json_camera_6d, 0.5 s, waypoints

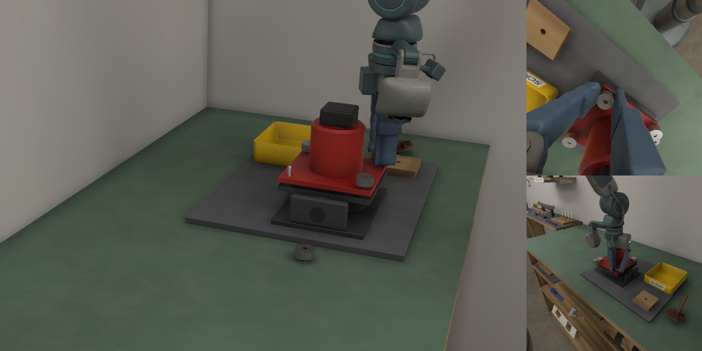R 183 -29 1209, -4 93 36, 7 36 -93, 24. Camera 488, 4 -93 -36
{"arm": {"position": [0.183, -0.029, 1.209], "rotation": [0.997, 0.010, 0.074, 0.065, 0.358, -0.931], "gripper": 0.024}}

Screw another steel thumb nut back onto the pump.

{"arm": {"position": [0.185, -0.029, 1.206], "rotation": [0.985, -0.022, 0.168, 0.165, 0.364, -0.917], "gripper": 0.034}}
